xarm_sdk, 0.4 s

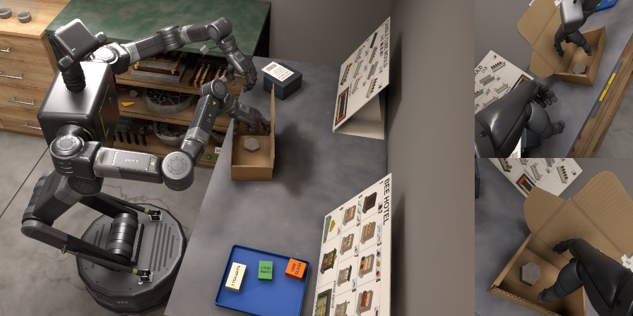R 570 28 99, 10 -6 -99, 99 -4 10, 95, tips 15 -7 124, 24 101 125, 6 104 125, -10 40 66, -21 39 59. L 525 237 135, 0 0 -100, -76 64 -1, 44, tips 15 -17 124, 21 -76 126, 4 -77 125, -12 -77 122, -28 -79 109. Base. Camera 573 -1115 1250, -3 66 -75, 100 3 -2
right.set_servo_cartesian([570.0, 28.2, 98.5, 174.3, 3.1, 87.7])
right.set_gripper_position(839)
right.move_thumb(15.0, -7.3, 123.9)
right.move_index(23.7, 100.7, 125.5)
right.move_middle(6.4, 104.3, 124.9)
right.move_ring(-9.8, 40.3, 65.6)
right.move_little(-21.4, 39.0, 59.4)
left.set_servo_cartesian([525.3, 236.5, 135.2, -179.7, 0.0, -130.2])
left.set_gripper_position(389)
left.move_thumb(15.4, -17.4, 123.9)
left.move_index(20.6, -76.1, 125.5)
left.move_middle(3.9, -76.6, 125.1)
left.move_ring(-12.5, -76.7, 121.7)
left.move_little(-27.7, -78.9, 109.0)
base.move(0.0, 0.0, 0.0)

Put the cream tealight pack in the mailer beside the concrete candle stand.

right.set_servo_cartesian([566.3, -68.3, 116.7, 174.3, 3.1, 73.8])
right.set_gripper_position(850)
right.move_thumb(15.0, -9.1, 123.5)
right.move_index(23.7, 102.9, 125.6)
right.move_middle(6.4, 103.2, 125.2)
right.move_little(-21.2, 39.0, 59.4)
left.set_servo_cartesian([525.8, 235.4, 135.4, -179.7, 0.0, -130.2])
left.set_gripper_position(391)
left.move_thumb(15.4, -17.1, 123.9)
left.move_index(20.6, -76.2, 125.5)
left.move_ring(-12.5, -76.8, 121.7)
left.move_little(-27.7, -79.0, 109.0)
